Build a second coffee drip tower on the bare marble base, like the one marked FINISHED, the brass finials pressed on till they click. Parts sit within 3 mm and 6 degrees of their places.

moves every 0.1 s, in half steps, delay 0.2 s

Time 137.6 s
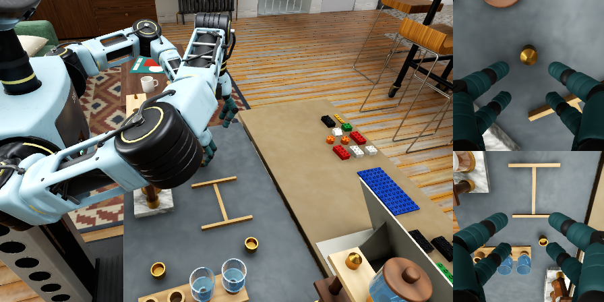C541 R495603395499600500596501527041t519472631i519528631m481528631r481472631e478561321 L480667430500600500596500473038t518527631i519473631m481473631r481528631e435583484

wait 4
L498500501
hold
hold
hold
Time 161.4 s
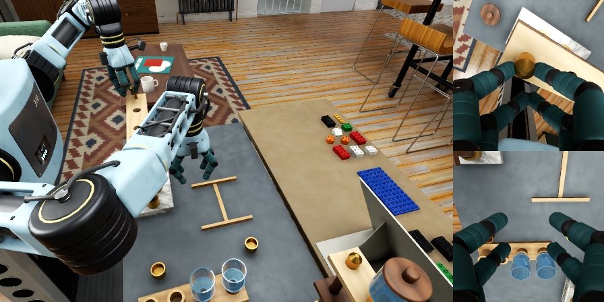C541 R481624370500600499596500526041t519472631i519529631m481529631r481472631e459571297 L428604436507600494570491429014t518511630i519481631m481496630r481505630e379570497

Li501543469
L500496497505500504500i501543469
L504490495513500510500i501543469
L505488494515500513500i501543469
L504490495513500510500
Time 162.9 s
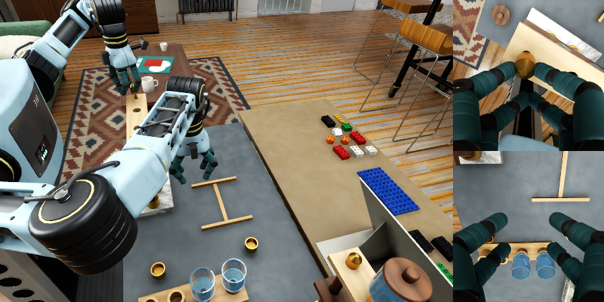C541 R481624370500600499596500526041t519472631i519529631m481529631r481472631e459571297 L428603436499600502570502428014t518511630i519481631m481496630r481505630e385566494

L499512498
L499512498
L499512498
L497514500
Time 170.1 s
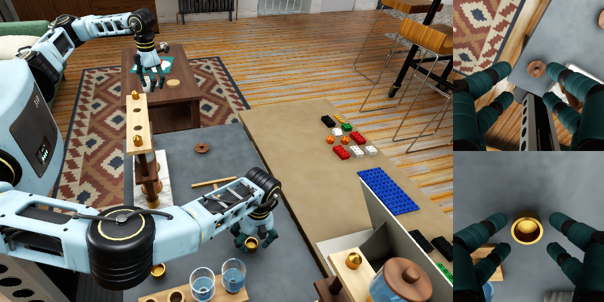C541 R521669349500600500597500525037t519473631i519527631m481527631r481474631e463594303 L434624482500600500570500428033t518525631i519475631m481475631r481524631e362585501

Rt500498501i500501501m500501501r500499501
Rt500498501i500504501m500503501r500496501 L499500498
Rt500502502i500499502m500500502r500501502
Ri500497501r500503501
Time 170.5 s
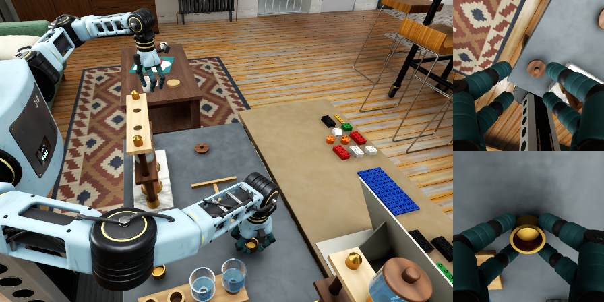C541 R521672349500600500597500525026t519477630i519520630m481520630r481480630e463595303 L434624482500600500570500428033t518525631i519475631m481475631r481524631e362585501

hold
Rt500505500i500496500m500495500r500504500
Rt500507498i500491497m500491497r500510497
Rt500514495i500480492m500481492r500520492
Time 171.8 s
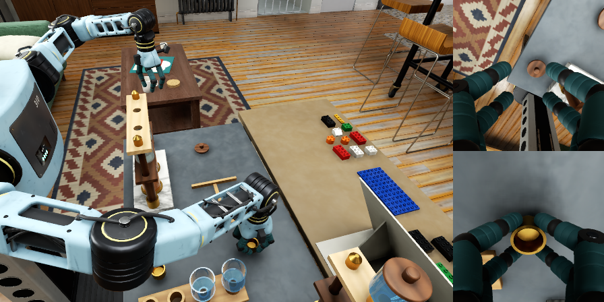C541 R521672349500600500597500525011t520487630i519513630m481513630r481487630e463595303 L434624482500600500570500428033t518525631i519475631m481475631r481524631e362585501

R498498497
hold
hold
R499498498
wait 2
R499460498e500476497
R497422500e501458492
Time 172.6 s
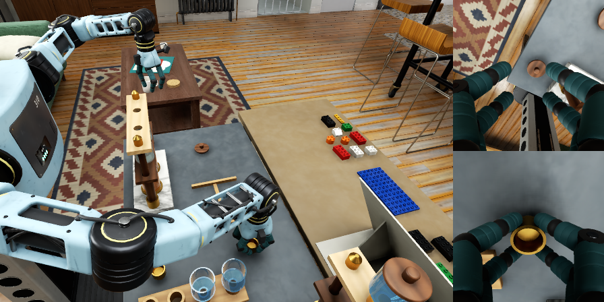C541 R521672349500600500597500525011t520487630i519513630m481513630r481487630e463595303 L434624482500600500570500428033t518525631i519475631m481475631r481524631e362585501

R492386503
R485372509
R478366517
R470368523
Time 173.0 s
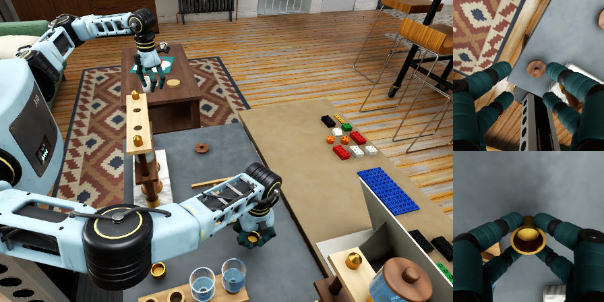C541 R520659349501600500597499525011t520487630i519513630m481513630r481487630e462587300 L434624482500600500570500428033t518525631i519475631m481475631r481524631e362585501

R462370532e494442502
R454374538
R444380545
R437388553
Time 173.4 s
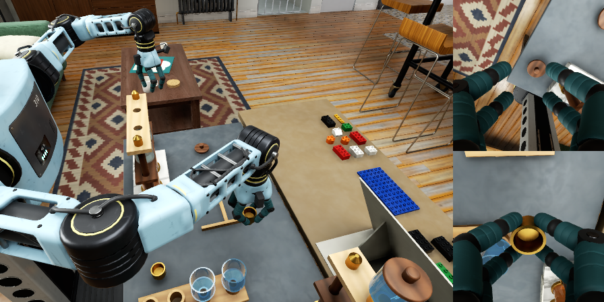C541 R514633355501600500597499525011t520487630i519513630m481513630r481487630e461577299 L434624482500600500570500428033t518525631i519475631m481475631r481524631e362585501

R429396562
R424404566
R418412571e494454535
R413420574t499507498i501485494m501486494r501515494e493454540
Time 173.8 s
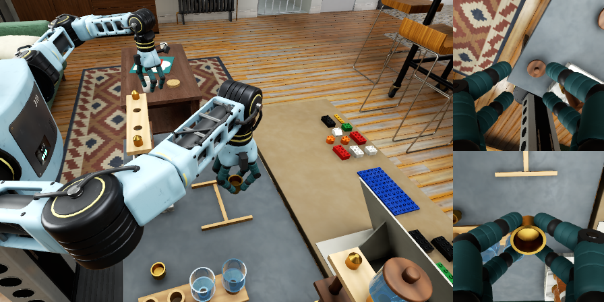C541 R505617363501600500597499525011t520487630i519513630m481513630r481487630e460570302 L434624482500600500570500428033t518525631i519475631m481475631r481524631e362585501

R407430579e493458546
R404438582e493464550
R402446583i501486494m501486494r501515493e493466556
R401452584i501487495m501488495r501514494e489466561
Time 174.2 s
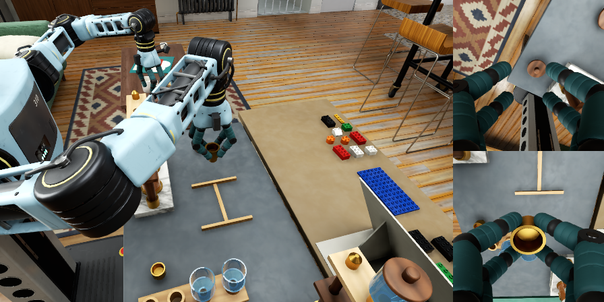C541 R488602378501600500597499525011t519486630i519513630m481513630r481487630e458562309 L434624482500600500570500428033t518525631i519475631m481475631r481524631e362585501

R399460585t499506497i501488495m501488495r501513494e488468567
R396466588t499506498i501489496m501489496r501512495e485472572
R396474588i501489495m501489496r501512495e483476576
R394482589i501488495m501488495r501513494e478478580
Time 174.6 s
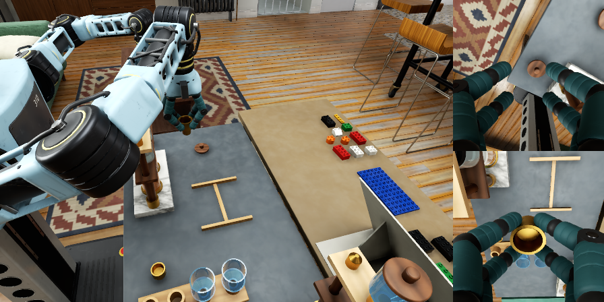C541 R470595393501600499597499525011t519486630i519513630m481513630r481486630e456556320 L434624482500600500570500428033t518525631i519475631m481475631r481524631e362585501

R394490589i501488495m501488495r501513494e475482582
R394500589i501488495m501488495r501513494e472486585
R396514588i501488495m501489495r501513495e469494587
R401524584i501488495m501489495r501512495e466500584
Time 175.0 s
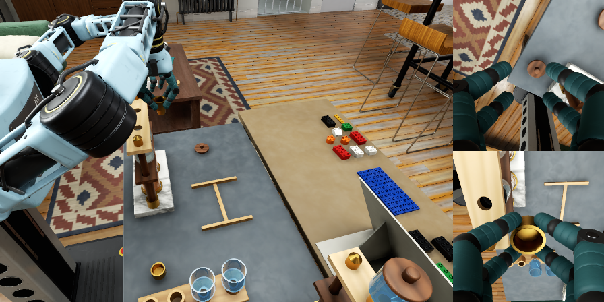C541 R455593407501600499597500525011t519486630i519513630m481514630r481487630e452552334 L434624482500600500570500428033t518525631i519475631m481475631r481524631e362585501

R418540568i501489495m501489496r501512495
R441546548i501489495m501489496r501512495
R467536526i501489495m501489496r501512495
R485518509i501489496m501489496r501512495
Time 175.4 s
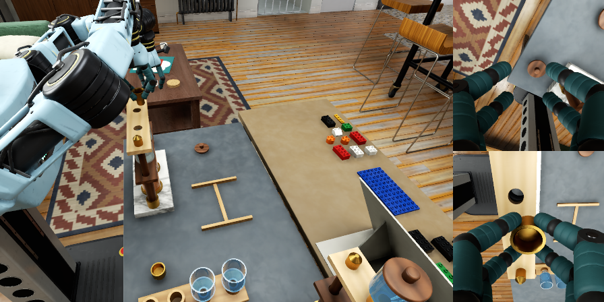C541 R438599422501600499597500525011t519486630i519513630m481514630r481486630e447553347 L434624482500600500570500428033t518525631i519475631m481475631r481524631e362585501

Ri501489495m501489495r501512494
Ri501488495m501489495r501512494
Ri502488495m502489495r502512495
R498500497i502488495m502488496r502513495
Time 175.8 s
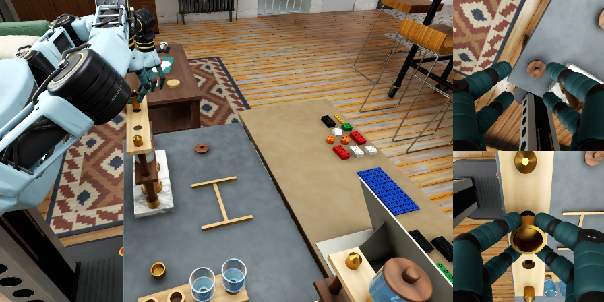C541 R436601423500600500597500525011t519486630i519513630m481513630r481486630e447554348 L434624482500600500570500428033t518525631i519475631m481475631r481524631e362585501

R498504497t499507497i502487494m502488495r502514494
R498508497i502487494m502487495r502514494
R499510496i502487494m502488494r502514494
R500512497i502487494m502487494r502515493
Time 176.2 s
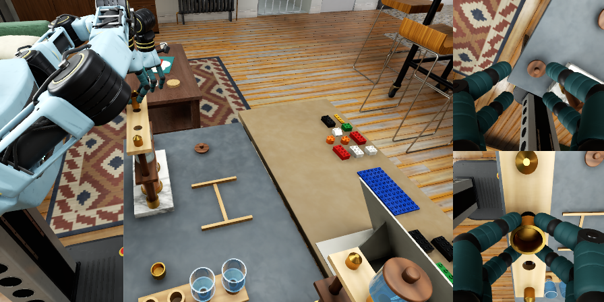C541 R436602423500600500597500525011t519486630i519513630m481513630r481486630e447554348 L434624482500600500570500428033t518525631i519475631m481475631r481524631e362585501

R500512497t499508497i502486494m502486494r502516493
R499514498t499509497i502485494m502485494r502517493
R498514497i502484493m502485493r502517492
R498512497i502484493m502485494r502517493
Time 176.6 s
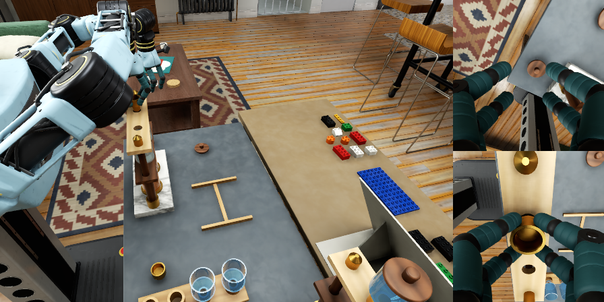C541 R436604423500600500597500525011t519486630i519513630m481513630r481486630e448555348 L434624482500600500570500428033t518525631i519475631m481475631r481524631e362585501

R498512497i502485493m502485494r502516493
R498512497i502485493m502485494r502516493
R498512497t498508497i502486494m502486494r502516493
R499512498i502486494m502486494r502515493
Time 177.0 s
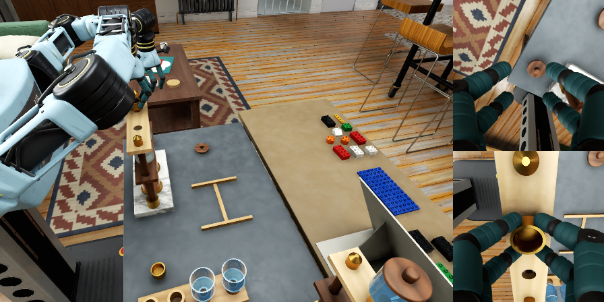C541 R436607423500600500597500525011t519486630i519513630m481513630r481487630e448556348 L434624482500600500570500428033t518525631i519475631m481475631r481524631e362585501

R499510498t499507497i502486494m502487494r502515494
Ri502486494m502487494r502515494
R498502497i502486494m502487494r502515494
Rt499508497i502486494m502486494r502516493
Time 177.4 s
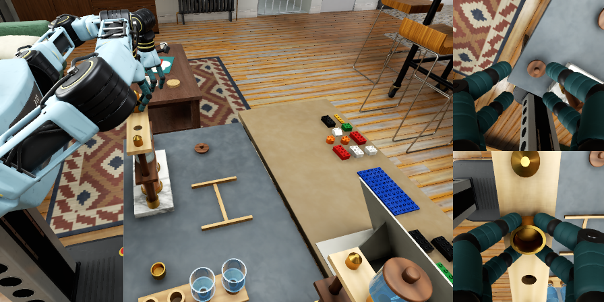C541 R436609423500600500597500525011t519486630i519513630m481513630r481487630e449557348 L434624482500600500570500428033t518525631i519475631m481475631r481524631e362585501

Rt499509497i502485493m502485493r502517492
Ri502484493m502485493r502517492
Rt499505498i501490496m501491496r501510496
Rt500501500i500498500m500498500r500502500
Rt500498500i500502500m500502500r500498500
Rt500496500i500504500m500504500r500496500
Rt500492500i500509500m500508500r500492500
Rt499491500i500510500m500510500r500490500
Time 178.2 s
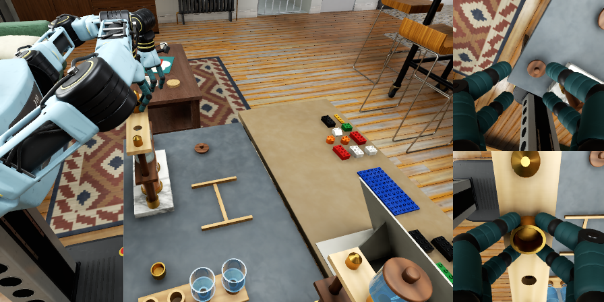C541 R436609423500600500597500525018t519483630i519516630m481516630r481483630e449557348 L434624482500600500570500428033t518525631i519475631m481475631r481524631e362585501

Rm500507500
Rt500497501m500504501r500496501
Ri500501501
hold
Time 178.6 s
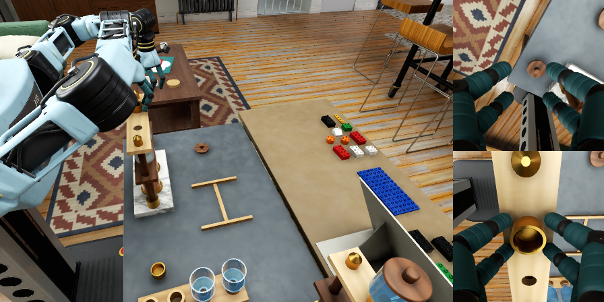C541 R436609423500600500597500525034t519475631i519525631m481525631r481475631e449557348 L434624482500600500570500428033t518525631i519475631m481475631r481524631e362585501

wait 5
R499500496
hold
hold
hold
R501464492
R504432482e490472487
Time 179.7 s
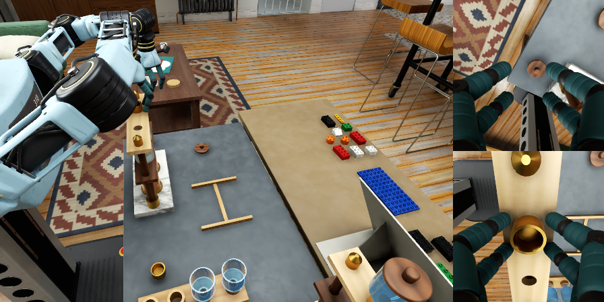C541 R436609423500600500597500525034t519475631i519525631m481525631r481475631e449557347 L434624482500600500570500428033t518525631i519475631m481475631r481524631e362585501

R512420450e501466456
R520434414t500496500i500504500m500504500r500496500e514472423
R526456386e526484396
R531474373e527496384
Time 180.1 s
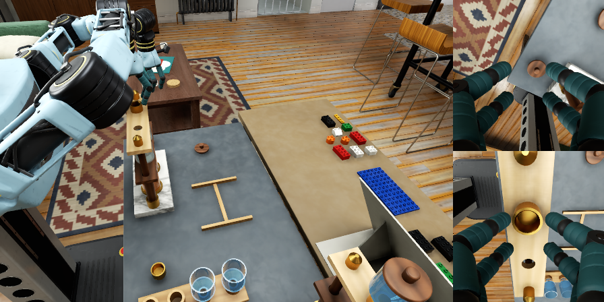C541 R437599418500600500597500525034t519475631i519525632m481525631r481475631e449552340 L434624482500600500570500428033t518525631i519475631m481475631r481524631e362585501

R530490368e526506379
R530504368e519516377
R530514368
R530524368
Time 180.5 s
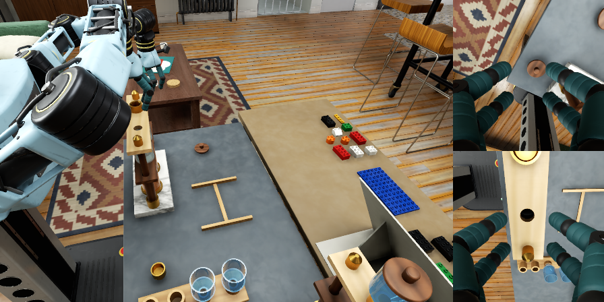C541 R444595394501600501597499525041t519471631i519528632m481529631r481471631e454552319 L434624482500600500570500428033t518525631i519475631m481475631r481524631e362585501

R530532371
R529542374
R527552378e478550386
R527560381e468554386
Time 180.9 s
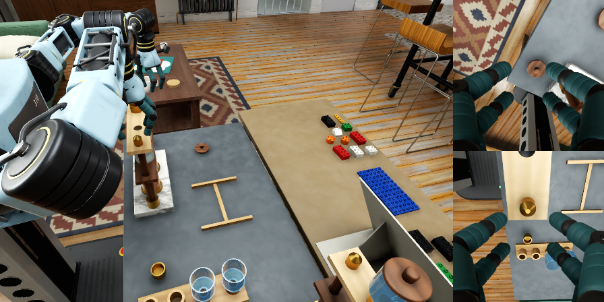C541 R449599375501600501597499525042t519471631i519528632m481529631r481471631e454559297 L434624482500600500570500428033t518525631i519475631m481475631r481524631e362585501

R526570386498502501500e459558395
R523578392
R522588400
R520596409
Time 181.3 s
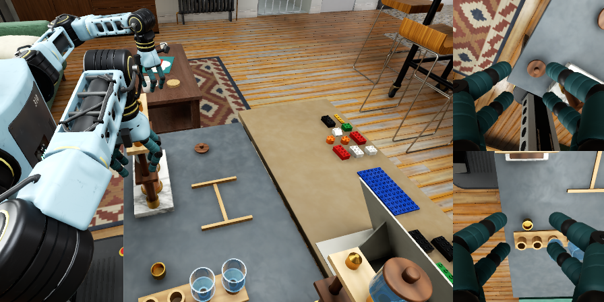C541 R455612353500600501597499525042t519471631i519528632m481529631r481471631e448569277 L434624482500600500570500428033t518525631i519475631m481475631r481524631e362585501

R516606419
R514612429
R510620441
R509624450
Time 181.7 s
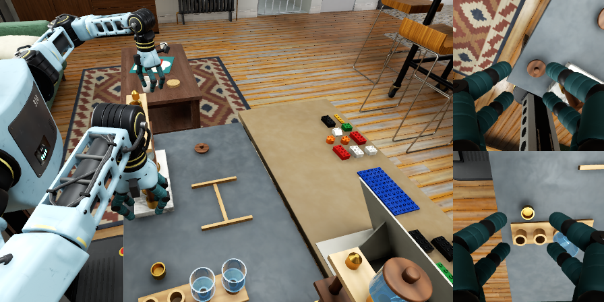C541 R458629338500600501597500525042t519471631i519529632m481529631r481471631e438581264 L434624482500600500570500428033t518525631i519475631m481475631r481524631e362585501

R506628462
R504628472
R501614482e499524498
R497594490e505514504
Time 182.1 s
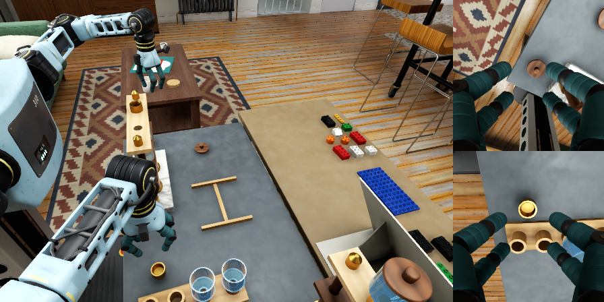C541 R460651331499600500597501524042t519471631i519529632m481529631r481471631e433588260 L434624482500600500570500428033t518525631i519475631m481475631r481524631e362585501

R496558495
hold
hold
hold
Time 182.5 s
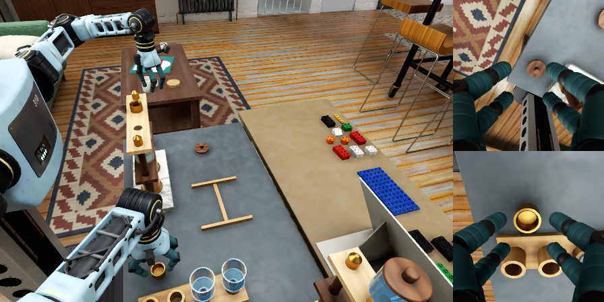C541 R460663330500600500597500525042t519471631i519529632m481529631r481471631e434590261 L434624482500600500570500428033t518525631i519475631m481475631r481524631e362585501

R499500498
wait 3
R498500501
hold
hold
